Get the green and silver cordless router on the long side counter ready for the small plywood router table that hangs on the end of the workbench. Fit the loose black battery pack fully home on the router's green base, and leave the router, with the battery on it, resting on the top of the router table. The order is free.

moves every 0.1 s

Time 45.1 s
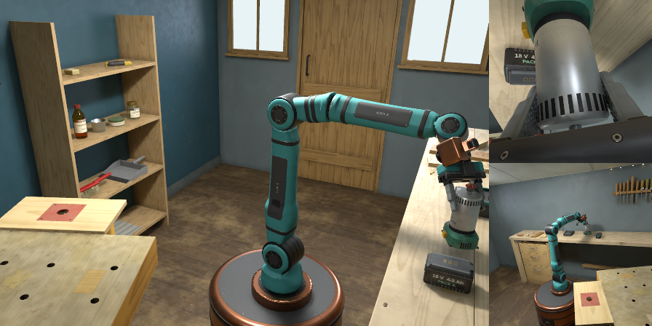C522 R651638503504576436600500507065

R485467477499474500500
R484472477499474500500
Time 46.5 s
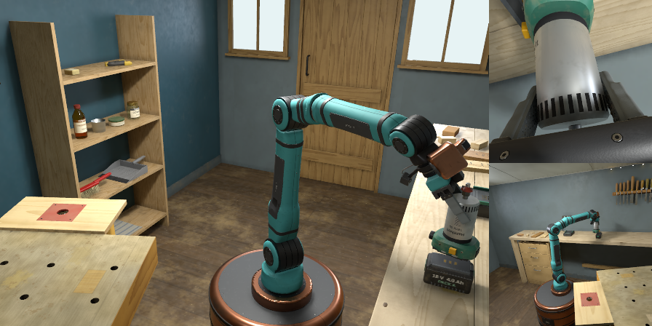C522 R635628477558576470547500588065

R484498482499477500500
R487497486499482499500
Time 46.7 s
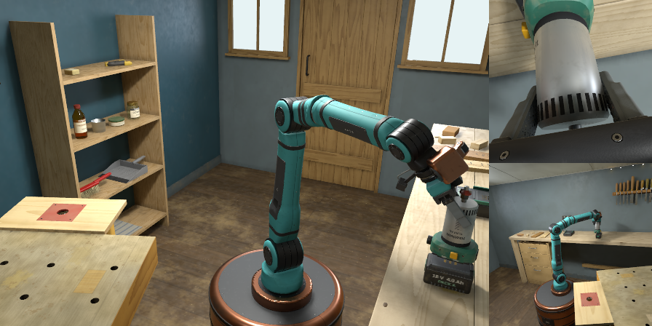C522 R633628474561576478534500594065

R491497491499488500500
hold
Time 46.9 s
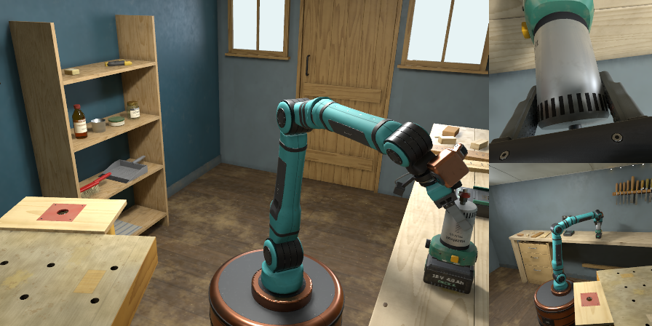C522 R631628471563576483527500596065

hold
hold
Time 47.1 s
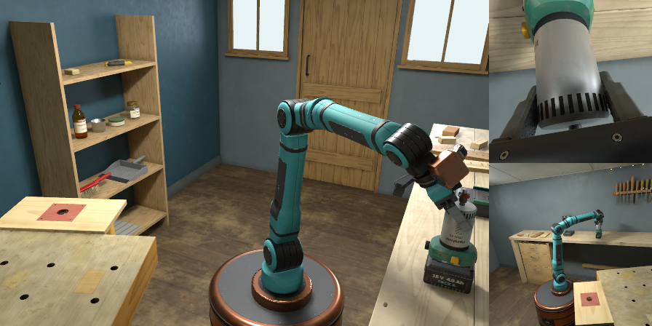C522 R631628471563576484525500597065

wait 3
R499496501
R500496502
hold
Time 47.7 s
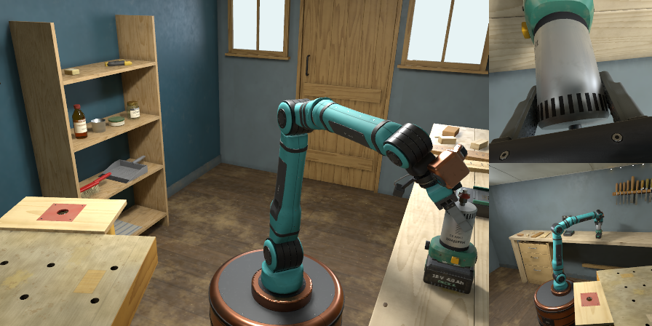C522 R631629471563576484524501597065

hold
R499496501
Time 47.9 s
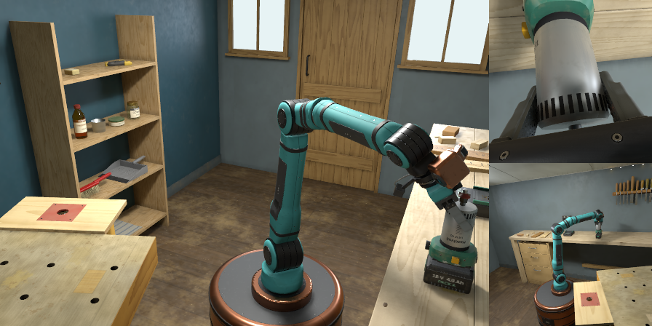C522 R631629471563576484524501597065

hold
hold
R499500501
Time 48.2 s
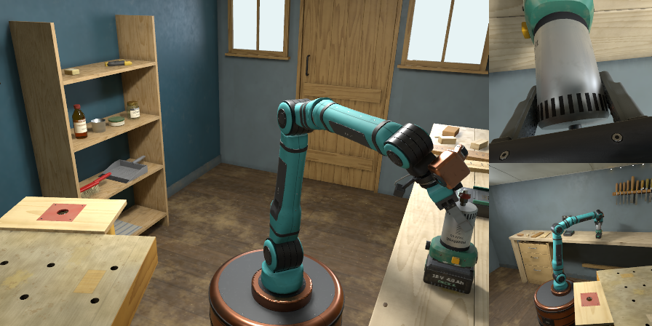C522 R631629471563576484524501597065

R498503501
R498505501
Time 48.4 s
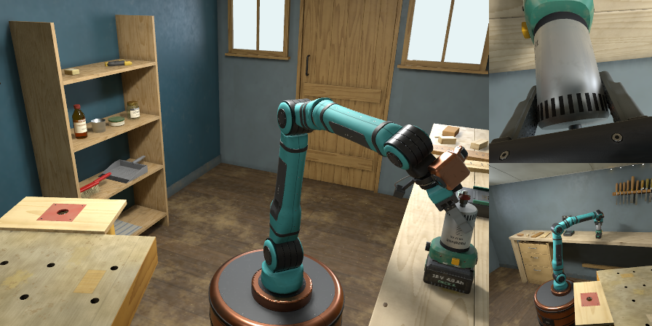C522 R631630471563576484524501597065

R498506501
R498506501
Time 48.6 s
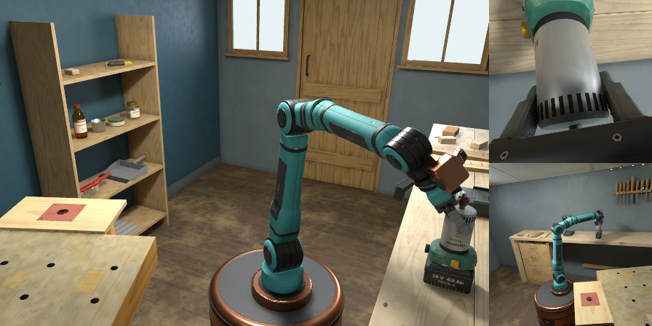C522 R631631471563576484524501597065

R499506501
R499507501
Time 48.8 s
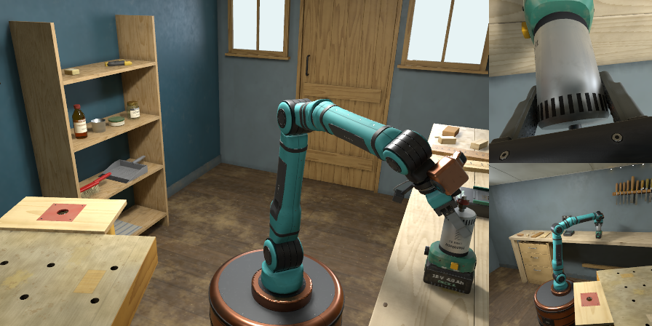C522 R631632471563576484524501597065

R499507501
R498507501
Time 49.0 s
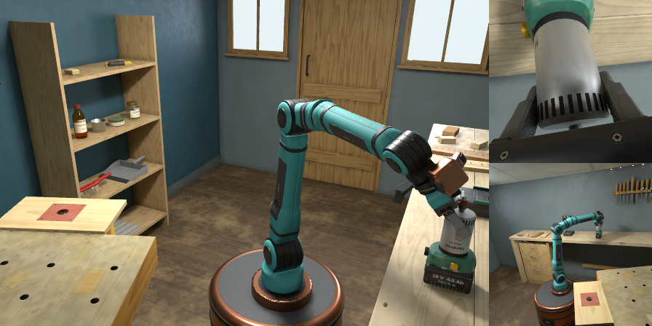C522 R631633471563576484524501597065

R498509501
hold
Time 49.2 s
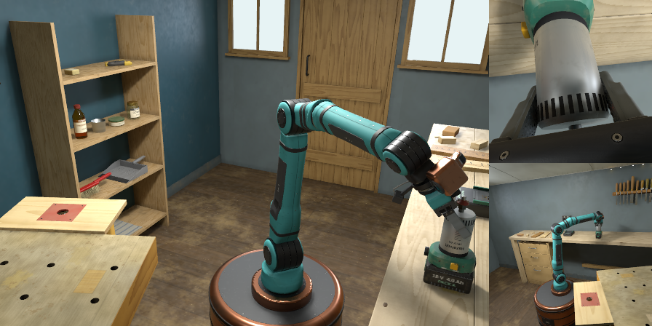C522 R631633471563576484524501597065

R499508501501501500500
R499502501
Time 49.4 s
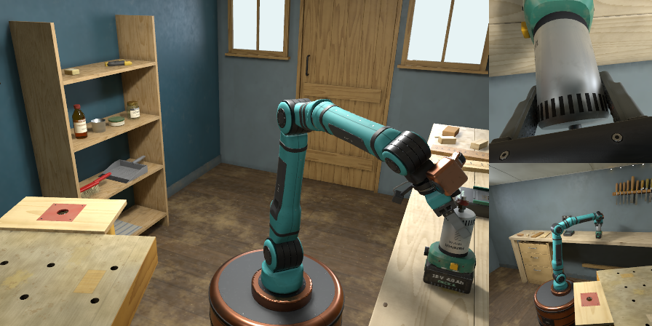C522 R631633471563576483524501597065

R499493501
R499484501
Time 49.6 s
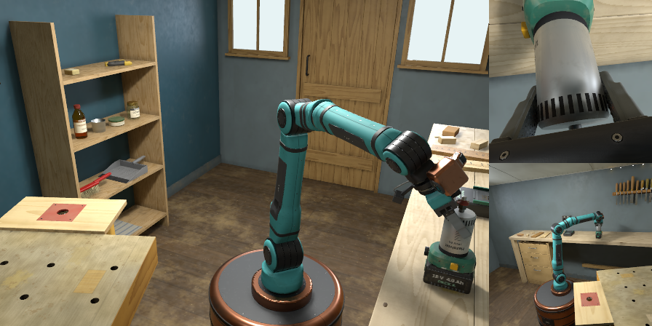C522 R631633471563576484525500597065

R498475501
R498466502
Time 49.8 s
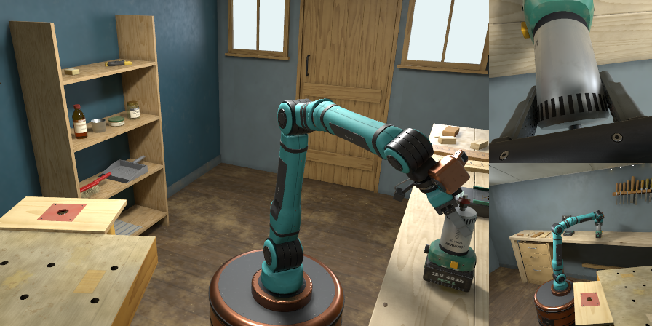C522 R631630471562577484525499597065

R498464503
R498472502
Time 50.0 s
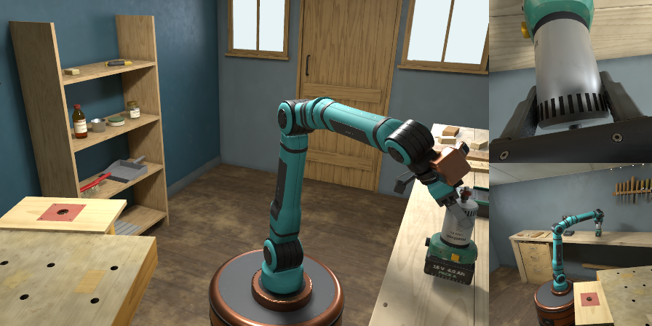C522 R631625471562576484525499597065

R498481501
hold
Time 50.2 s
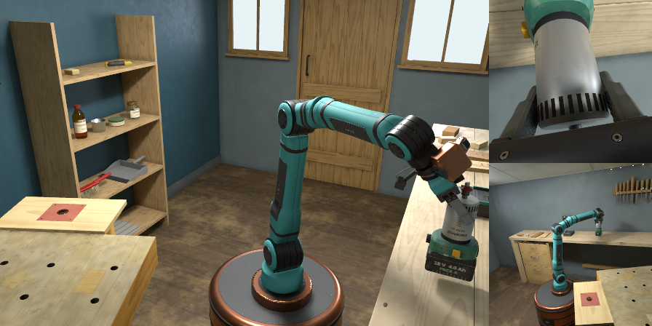C522 R631624471563576484525500597065

hold
hold
R498494502
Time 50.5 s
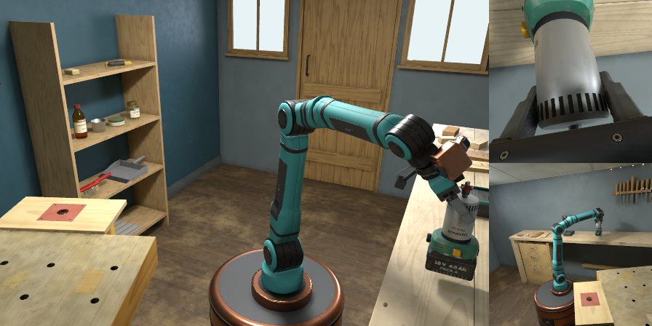C522 R631623471563576484525500597065

R496493502
R484488506499503499500
R470482510499507499500
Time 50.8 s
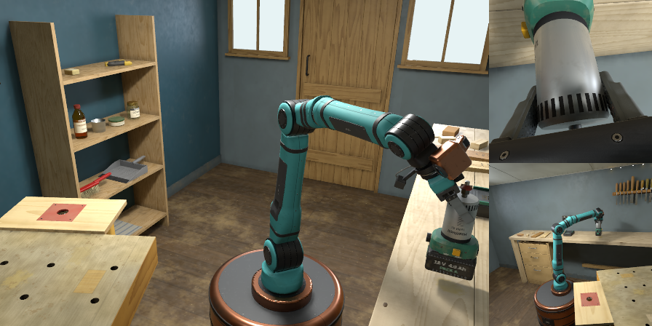C522 R631623471563576484526500597065

R451476516499511499500
R438472520500514500500
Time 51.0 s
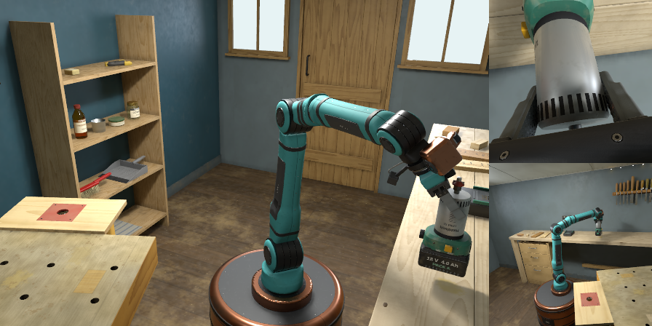C522 R625621473562576480530500595065

R430474522500516500500
R427477523500518500500
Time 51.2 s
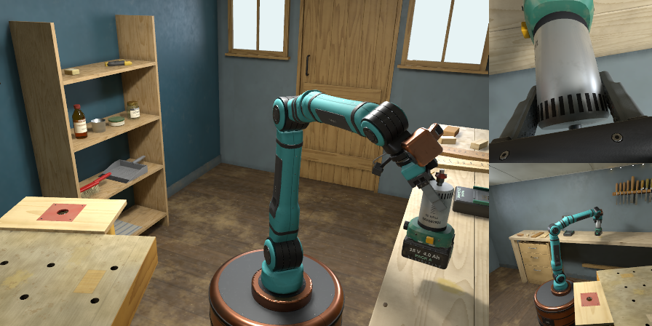C522 R615617476560576475538500593065

R425480523500518499500
R424484524500518499500
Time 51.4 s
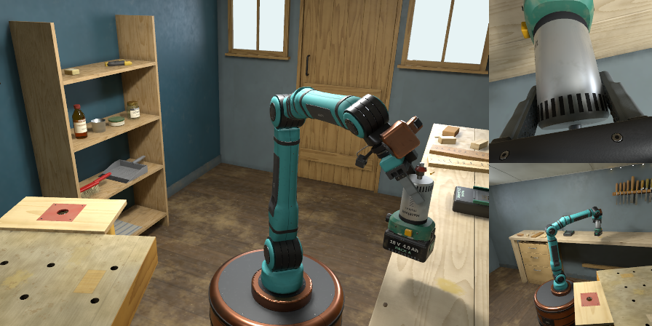C522 R607615478558576471544500590065

R423487524500518500500
R423491525499519500500
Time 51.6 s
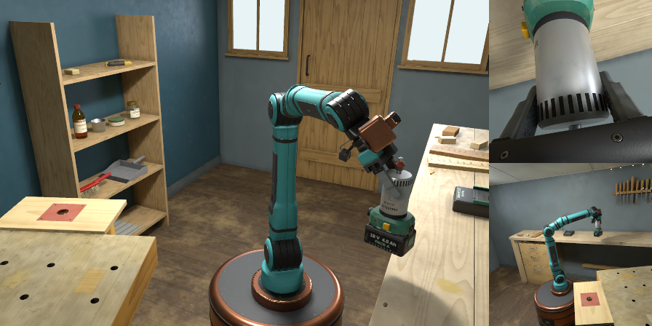C522 R592613482555576465554500584065

R423493525499519500500
R423494525499519499500
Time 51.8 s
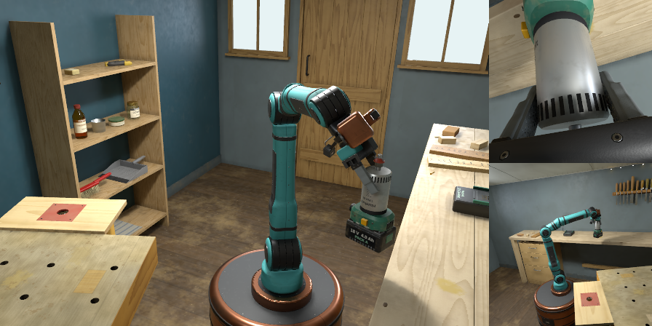C522 R581612486551576459562500578065

R422495525500519500500
R423495525500519500500
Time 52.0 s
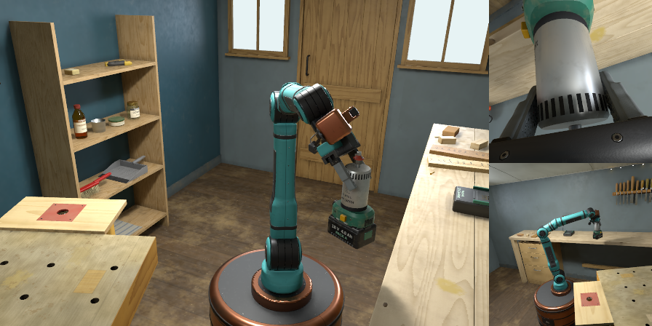C522 R569612489547576454570500572065

R423496525500519500500
R423496526500519499500
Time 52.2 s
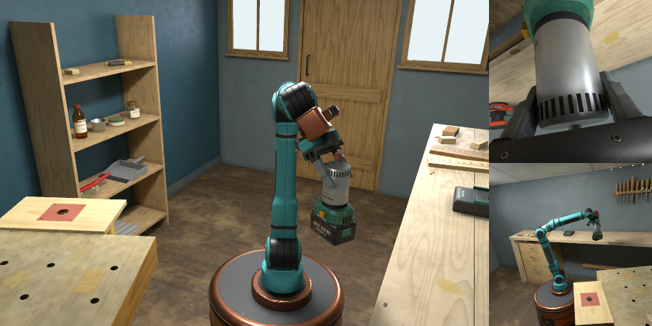C522 R560612492543576451575500566065

R422496526499518499500
R422495526499519500500
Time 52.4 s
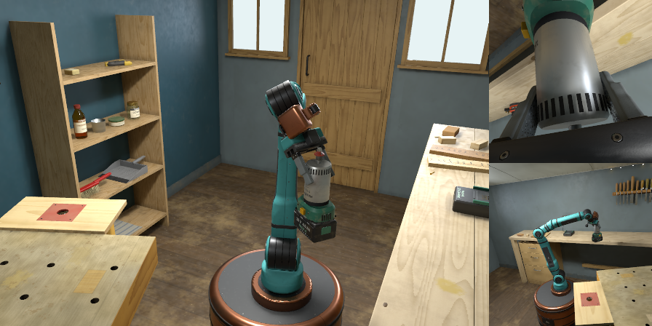C522 R546612497537576446582500557065

R422495526499519500500
R422495526500519500500
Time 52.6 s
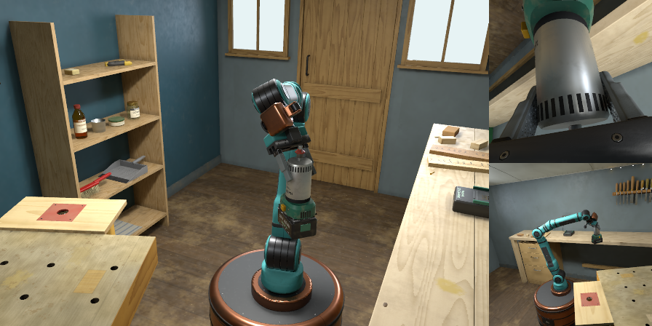C522 R534612500531576443588500548065

R422495526500519500500
R422496526500519500500
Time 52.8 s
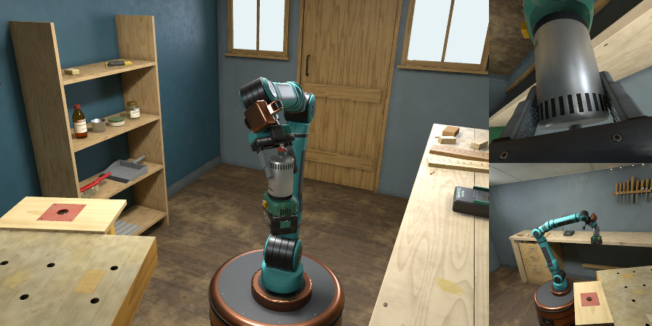C522 R522612504526576440592500540065

R422496526499519500500
R422496526499519499500
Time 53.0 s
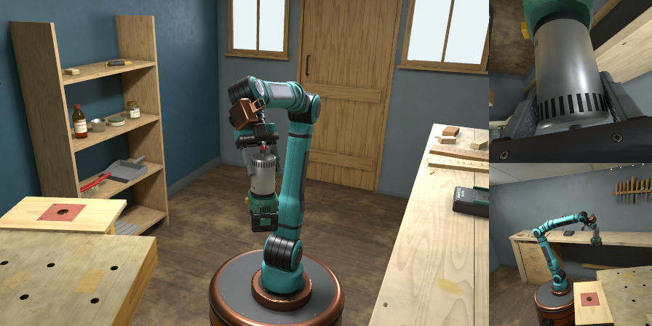C522 R510612508519576438595500530065

R422495527499519499500
R422496527500519500500
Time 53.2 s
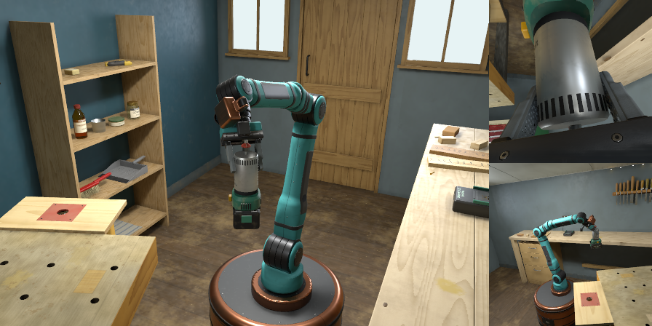C522 R499612511514576436598500521065

R421496527500519500500
R421496527500518500500
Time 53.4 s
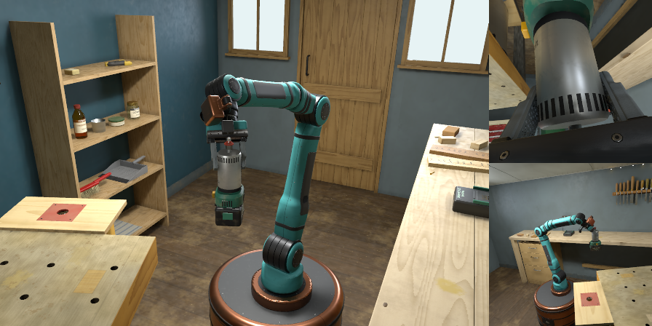C522 R487612515507576435599500511065

R421496527499518500500
R421496528499519500500
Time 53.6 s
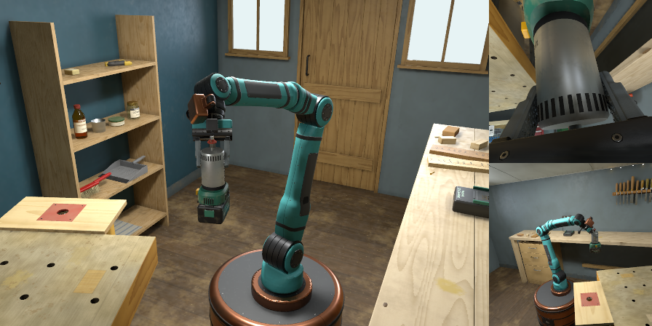C522 R475612519501576435600500502065

R422495528499519500500
R422495529500519500500
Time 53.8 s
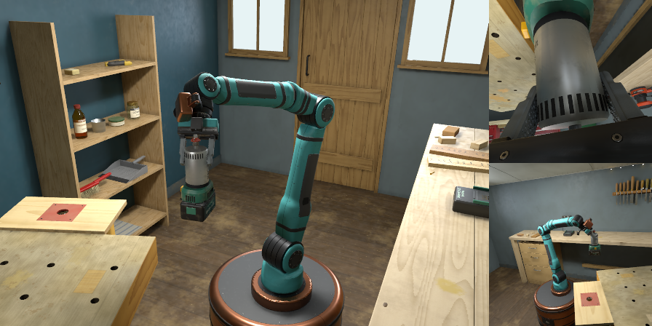C522 R463612523494576435600500492065

R422496528500519500500
R422496528500519500500
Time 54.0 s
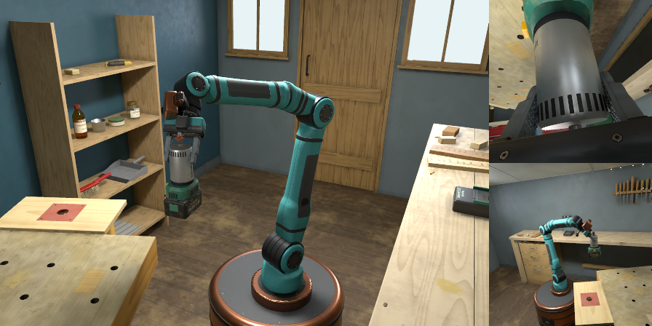C522 R451612527488576436598501482065

R422495528499519500500
R422495529499519500500
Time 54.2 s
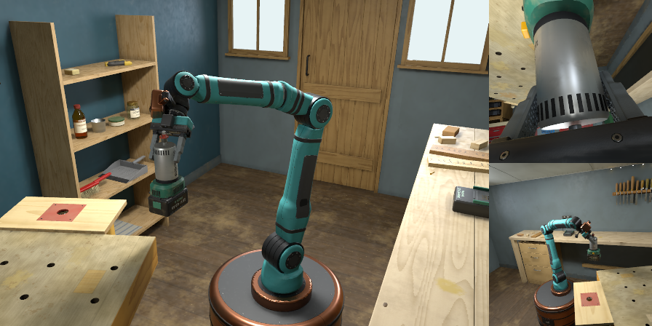C522 R440612531482576437596501473065

R422495529499519500500
R423495530500519500500
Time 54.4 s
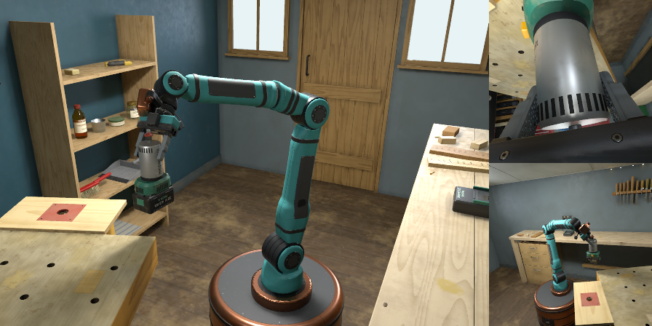C522 R428612535476576439593501463065

R423495529500519500500
R423495529499519500500
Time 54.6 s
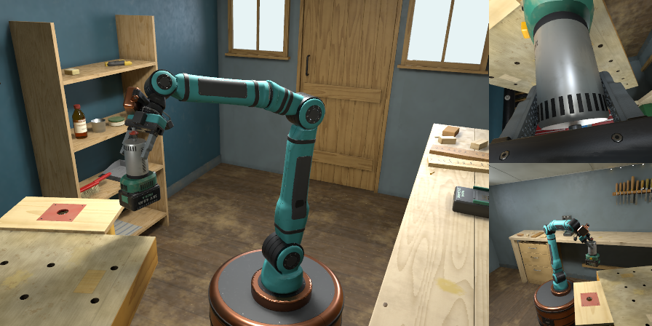C522 R416612539470576442589501454065

R423496529499519500500
R422496530499518500500
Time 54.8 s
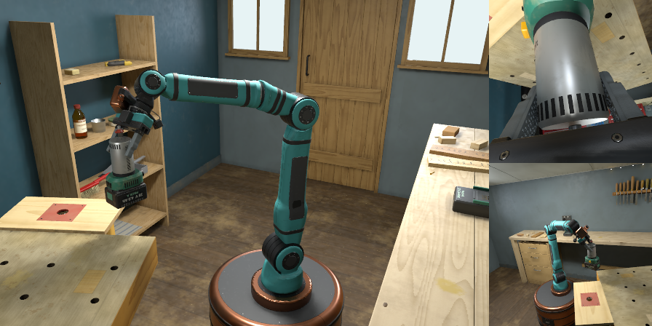C522 R407612542466576445585501448065

R423497530500518500500
R423498530499518500500
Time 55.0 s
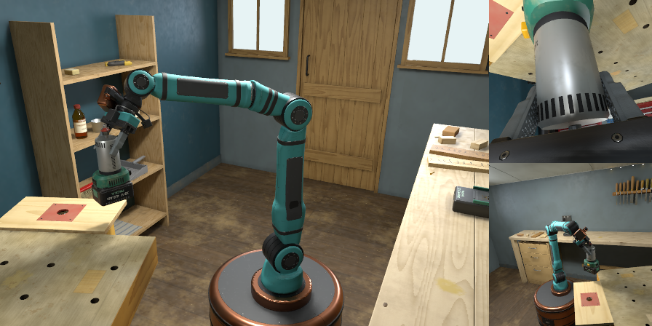C522 R392612547460576449579501438065

R424501530499518500500
R426504529499517500500
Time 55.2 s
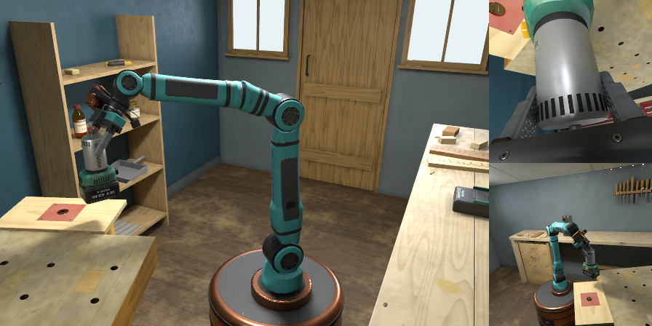C522 R381613551455576453573500431065

R434505526500514500500
R445505522500511500500
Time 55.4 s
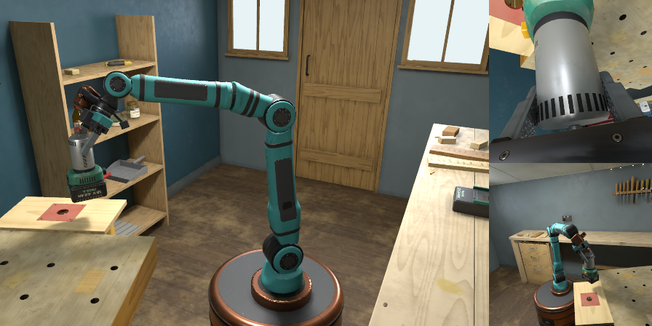C522 R372614554452576456568500427065

R464503515
R481499509499504501500
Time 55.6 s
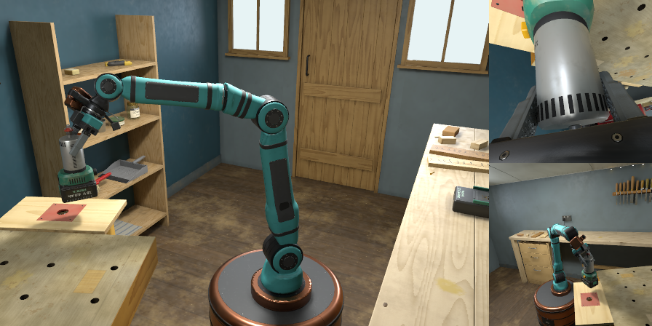C522 R362616558449576459563501422065

hold
hold
